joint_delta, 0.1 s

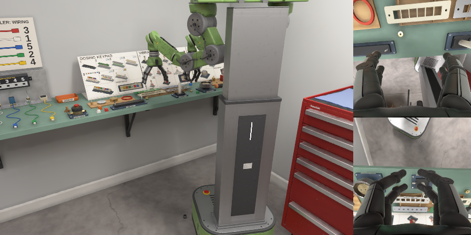R joints -52 9 59 45 119 149 55, 384 188 972, 0 0 -100, -44 90 0, 23, tips 18 -19 146, 18 20 147, -18 19 147, -18 -19 147. L joints 40 -33 92 57 69 -158 136, 355 428 988, -1 0 -100, 29 -96 0, 126, tips 18 74 147, 18 -74 147, -18 -74 147, -18 74 147. Torso joints 747. Base. Camera -1313 521 1407, 92 -12 -38, -14 -99 -1

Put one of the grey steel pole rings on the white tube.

R501500499500501499499500t500501500i500499499m500500500r500500500 L498500500500499500501500 B467519448
